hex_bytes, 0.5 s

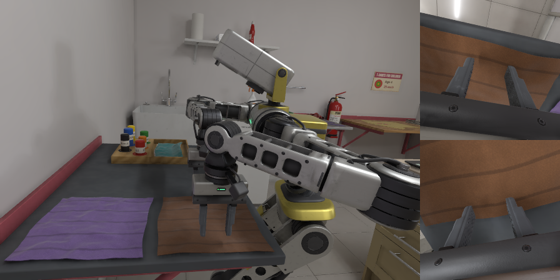R 8 322 670, 1 100 -9, -99 0 -13, 46. L 33 321 474, 0 100 0, -99 0 -13, 46. Base. Camera 363, 2 25 97, 100 -6 0

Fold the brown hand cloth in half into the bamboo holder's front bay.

8017FF84A80080080093F8037FD858800800800954800800800
